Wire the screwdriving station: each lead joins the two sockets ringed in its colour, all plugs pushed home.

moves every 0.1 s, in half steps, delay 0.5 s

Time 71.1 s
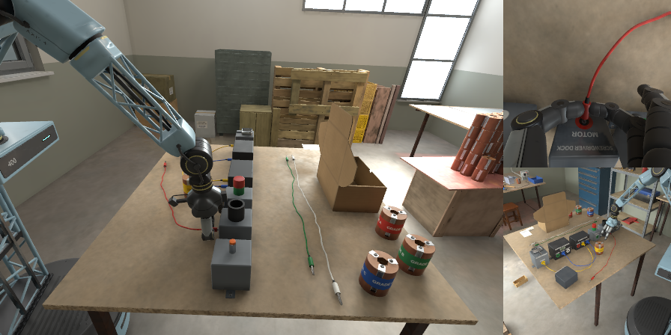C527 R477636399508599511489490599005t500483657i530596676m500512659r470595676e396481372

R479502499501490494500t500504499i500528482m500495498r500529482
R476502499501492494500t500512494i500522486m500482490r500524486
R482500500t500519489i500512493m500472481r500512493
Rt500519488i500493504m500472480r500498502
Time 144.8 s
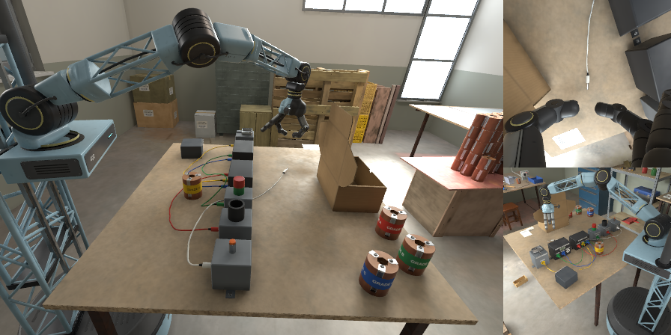C527 R550601515499600501411499547024t500475658i530625657m500523660r470625657e465503441

R500562500
R499530498
R500510500502498499500
R500504500
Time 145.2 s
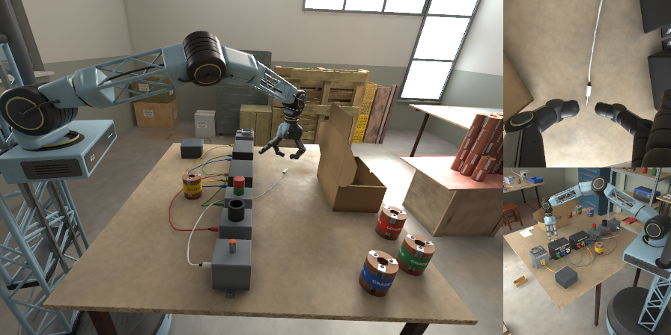C527 R550628515499600500408500539024t500475658i530625657m500523660r470625657e469516443

hold
R500500500
hold
hold
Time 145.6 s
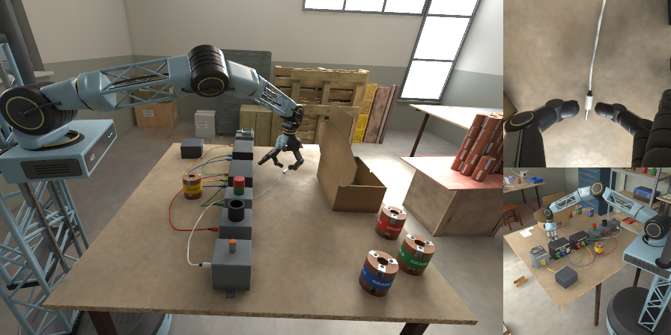C527 R550636515500600500407500538024t500475658i530625657m500523660r470625657e471521443

R495516504500510500500
R492532506498516501500
R492538506498512501500
R497532503499506498500t500501500m500499500
R499520498t500504500m500496500
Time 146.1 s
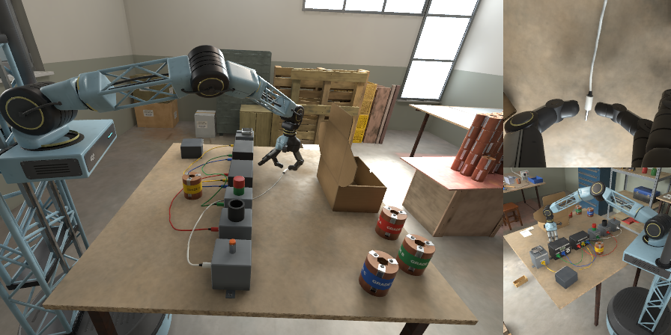C527 R550637515500600500407500538024t500475658i530625657m500523660r470625657e471521443

R500510500
R500508500t500504500m500496501
Rm500496501
Rt500503500
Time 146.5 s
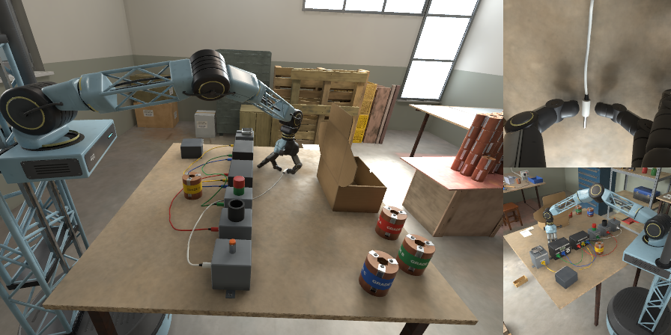C527 R549644516500600499411500545024t500475658i530625657m500523660r470625657e471525446

Rt500503501m500496501
Rt500503501m500496501
Rt500503501
Rt500499501m500501501
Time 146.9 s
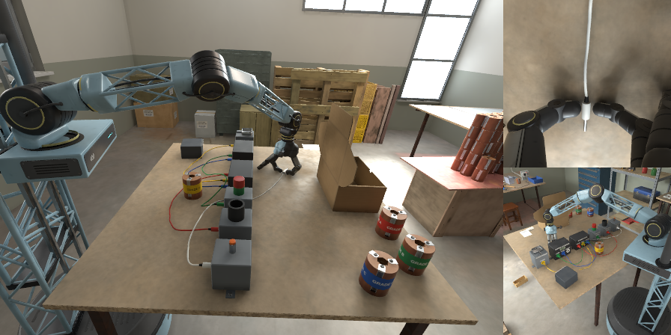C527 R549644516501600499411501546016t500479657i530625657m500518659r470625657e471525446

Rt500506497i500498502m500489495r500497503
Rt500513492i500495505m500478486r500493506
Rt500519488i500491507m500470479
R499502498i500491507m500473481r500492506
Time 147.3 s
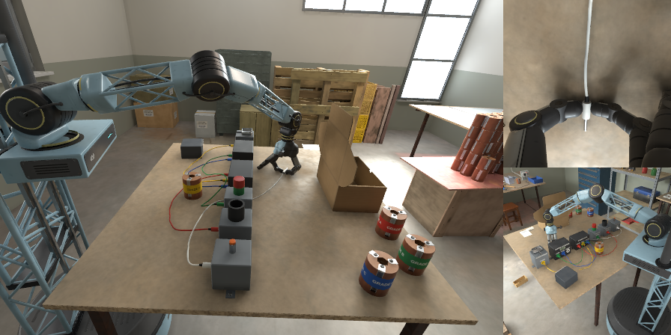C527 R549644516501600500411501546010t500481658i530625657m500515659r470625657e471525446

R500480497t500519489m500472481r500492506
R503452497499502498500t500519489i500492506r500492506
R503416500499508498500i500492506m500471480r500492506
R499392498501512502500i500492505r500492505
R495380491503514503500i500492505r500492505e484432474
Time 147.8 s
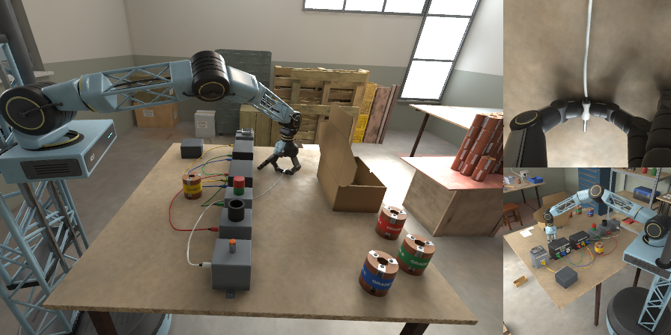C527 R549644516500600500411500545006t500483656i530622660m500512658r470622659e471525446

R487382477503516503500i500492505r500492505e482428463
R469402450501518504500i500492505r500492505
R452426423502518506500i500492505r500492505
R441454401504520507500i500493504r500492504
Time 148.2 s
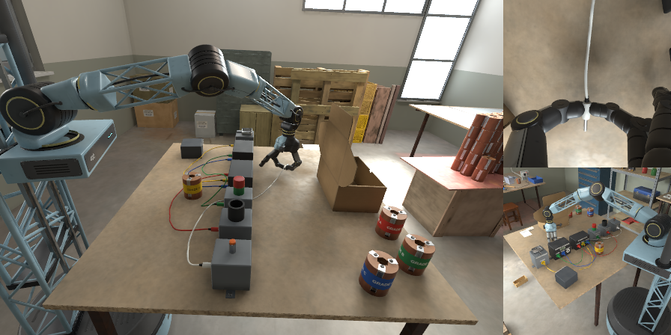C527 R549632516500600500413500549005t500484656i530612667m500512659r470613666e469515444

R438474393505522506500
R432486393505522506500
R431488391504522507500i500499500r500497501
R427490392505522509500e451444409
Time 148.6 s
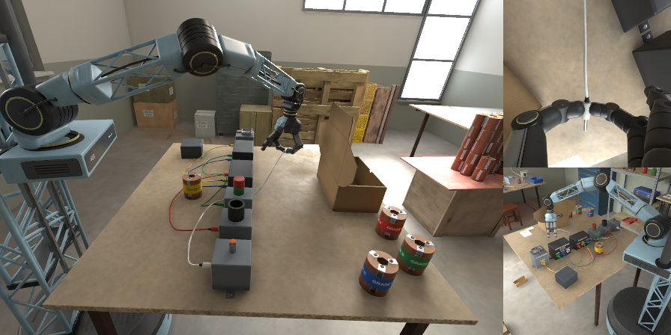C527 R544610509498600501419498559005t500484656i530603673m500512659r470603672e464498432

R420492400506524508500e446446412
R407492416505524506500i500498501e439442426
R394494437505524506500
R381498463505524506500
